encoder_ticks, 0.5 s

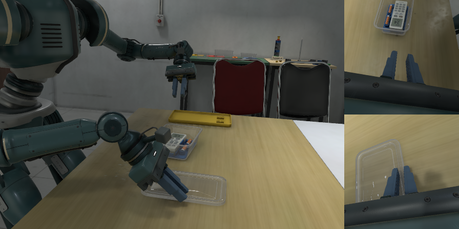R joints 21 36 -31 101 -151 56 31, 560 -206 773, 68 22 -70, 13 -97 -18, 11. L joints 0 69 -1 110 -70 73 -77, 390 294 884, 15 -69 -70, -98 -3 -18, 20. Torso joints 340. Base. Camera 727 -808 1123, -30 92 -27, 95 32 4
2291,2452,1692,3198,335,2687,2406,11,2051,2837,2033,3299,1246,2878,1169,20,340,0,0,2048

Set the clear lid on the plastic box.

2381,2470,1694,3275,445,2800,2358,9,2052,2837,2032,3298,1246,2878,1168,20,340,0,0,2048
